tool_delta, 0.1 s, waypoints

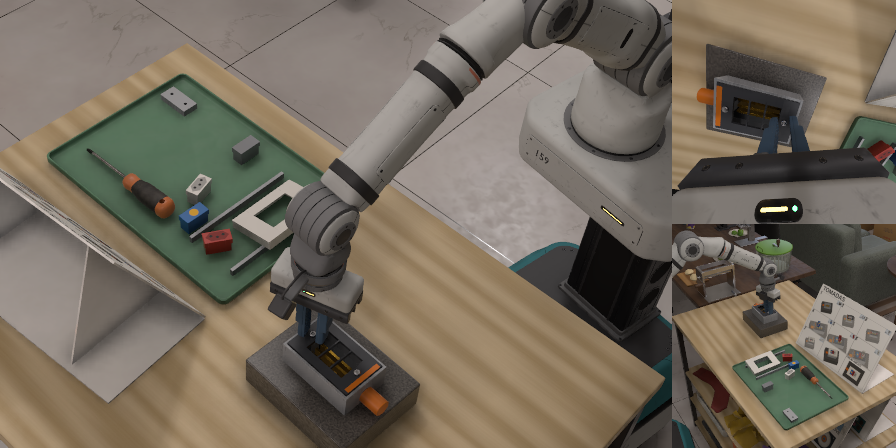R 45 1216 887, 0 100 0, -90 0 43, 16. Camera 1320, 5 75 66, 100 -6 0

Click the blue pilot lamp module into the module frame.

R500500494500500501500
